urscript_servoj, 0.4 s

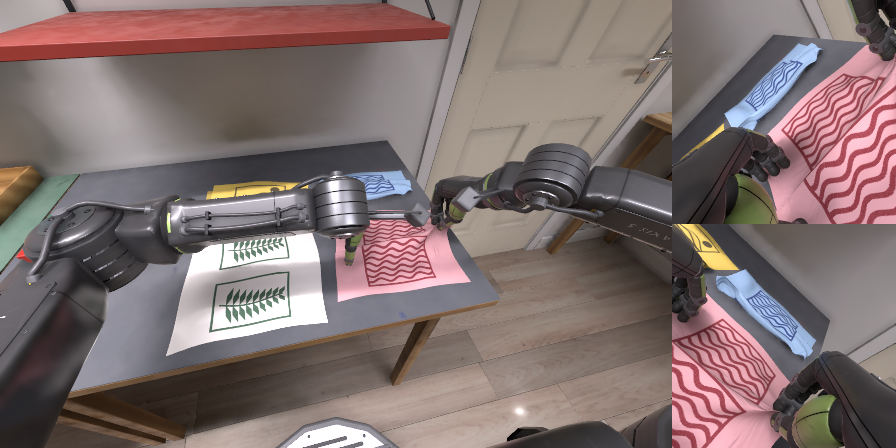R joints 81 83 -76 129 -115 63 -136, 430 -303 46, 7 2 -100, 99 14 7, 0, tips 15 42 123, 18 57 126, 5 54 126, -13 48 122, -28 50 109. L joints 85 4 -85 102 49 -90 82, 434 -117 16, 0 -1 -100, -97 25 0, 54, tips 15 -12 124, 22 -82 125, 4 -81 125, -13 -82 122, -28 -84 109. Torso joints 275. Base. Head -12 45. Camera 101 -19 426, 69 -14 -71, -21 -98 0
servoj([1.4220, 1.4491, -1.3323, 2.2592, -2.0009, 1.0945, -2.3726]) # right
rq_move(255) # right
set_thumb([0.015, 0.042, 0.123]) # right
set_index([0.018, 0.057, 0.126]) # right
set_middle([0.005, 0.054, 0.126]) # right
set_ring([-0.013, 0.048, 0.122]) # right
set_little([-0.028, 0.050, 0.109]) # right
servoj([1.4759, 0.0632, -1.4852, 1.7832, 0.8484, -1.5722, 1.4283]) # left
rq_move(111) # left
set_thumb([0.015, -0.012, 0.124]) # left
set_index([0.022, -0.082, 0.125]) # left
set_middle([0.004, -0.081, 0.125]) # left
set_ring([-0.013, -0.082, 0.122]) # left
set_little([-0.028, -0.084, 0.109]) # left
set_torso([0.275])
set_base([0.000, 0.000, 0.0000])
set_head([-0.2078, 0.7862])

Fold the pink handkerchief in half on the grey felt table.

servoj([1.4218, 1.4486, -1.3323, 2.2579, -2.0004, 1.0944, -2.3733]) # right
set_thumb([0.019, 0.069, 0.110]) # right
set_index([0.020, 0.039, 0.119]) # right
set_middle([0.005, 0.046, 0.121]) # right
set_ring([-0.012, 0.049, 0.122]) # right
servoj([1.4668, 0.0646, -1.4926, 1.7816, 0.8381, -1.5653, 1.4295]) # left
set_thumb([0.016, -0.012, 0.125]) # left
set_ring([-0.013, -0.081, 0.121]) # left
set_base([0.000, 0.000, -0.0001])
